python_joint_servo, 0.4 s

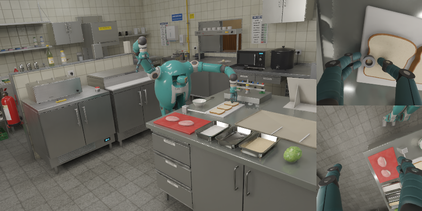R joints -3 147 14 63 -37 105 85, 386 -456 442, 0 0 -100, 0 100 0, 126, tips 0 -75 146, 12 74 147, -12 74 147. L joints 74 64 -61 78 -95 86 -32, 544 345 34, 0 0 -100, 48 -87 0, 37, tips 0 28 145, 12 -26 147, -12 -26 146. Torso joints 470. Base. Camera 2314 -1145 792, -88 35 -32, 40 91 -9
right.servo_j([-0.052, 2.560, 0.241, 1.105, -0.638, 1.840, 1.486])
right.gripper.move(0.126)
right.move_thumb(0.000, -0.075, 0.146)
right.move_index(0.012, 0.074, 0.147)
right.move_middle(-0.012, 0.074, 0.147)
left.servo_j([1.284, 1.122, -1.062, 1.363, -1.655, 1.493, -0.560])
left.gripper.move(0.037)
left.move_thumb(0.000, 0.028, 0.145)
left.move_index(0.012, -0.026, 0.147)
left.move_middle(-0.012, -0.026, 0.146)
torso.move(0.470)
base.move(0.000, 0.000, 0.000)

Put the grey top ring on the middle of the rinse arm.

right.servo_j([-0.053, 2.562, 0.242, 1.103, -0.637, 1.840, 1.486])
left.servo_j([1.332, 1.148, -1.043, 1.378, -1.627, 1.556, -0.555])
left.gripper.move(0.038)
left.move_thumb(0.000, 0.028, 0.146)
left.move_index(0.012, -0.027, 0.147)
